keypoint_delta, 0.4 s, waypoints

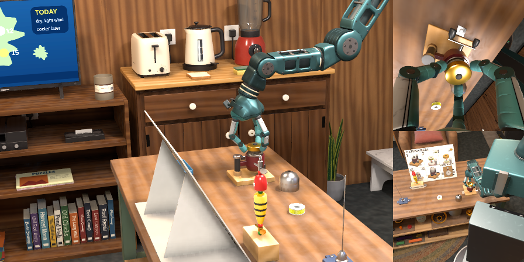R 157 592 1806, 19 98 3, 97 -19 12, 48, tips 0 -32 152, 27 16 153, -28 16 152. Base. Camera 697, -1 29 96, 100 3 0

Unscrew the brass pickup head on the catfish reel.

R501501509489502510509497454t500494500i506503500m495503500 B500500500
